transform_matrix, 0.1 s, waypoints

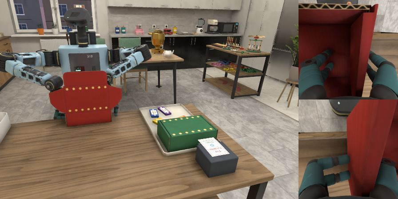R 459 -120 811, 0 16 -99, 1 99 16, 3, tips 19 -3 103, 19 16 114, -19 16 112, -19 -3 100. L 455 103 819, 0 2 -100, 1 100 2, 75, tips 19 46 131, 19 -45 131, -19 -45 131, -19 46 131. Base. Camera 1531 31 1371, -88 27 -40, 28 96 2
right matrix: -1.000 0.005 -0.001 0.459 0.005 0.987 0.161 -0.120 0.002 0.161 -0.987 0.811; gripper: 0.003; thumb: 0.019 -0.003 0.103; index: 0.019 0.016 0.114; middle: -0.019 0.016 0.112; ring: -0.019 -0.003 0.100
left matrix: -1.000 0.007 -0.001 0.455 0.007 1.000 0.018 0.103 0.001 0.018 -1.000 0.819; gripper: 0.075; thumb: 0.019 0.046 0.131; index: 0.019 -0.045 0.131; middle: -0.019 -0.045 0.131; ring: -0.019 0.046 0.131
base: 0.000 0.000 0.000

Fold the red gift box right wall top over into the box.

right matrix: -1.000 0.005 -0.001 0.459 0.005 0.994 0.110 -0.119 0.001 0.110 -0.994 0.807; gripper: 0.000; thumb: 0.019 0.005 0.091; index: 0.019 0.006 0.107; middle: -0.019 0.002 0.100; ring: -0.019 0.009 0.090
left matrix: -1.000 0.002 0.002 0.454 0.002 0.998 0.055 0.103 -0.002 0.055 -0.998 0.808; gripper: 0.087; index: 0.019 -0.057 0.130; middle: -0.019 -0.046 0.131
base: 0.000 -0.001 0.000
